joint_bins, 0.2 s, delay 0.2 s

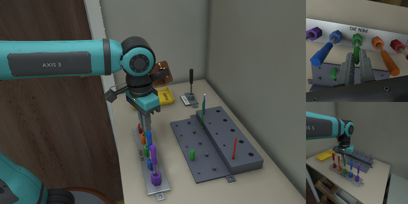R joints 0 -23 121 0 82 -22, 423 0 131, 0 -1 -100, -37 93 -1, 11. Camera 363 -569 597, 13 82 -56, 97 -21 -8

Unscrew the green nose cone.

128 127 128 128 127 45 19
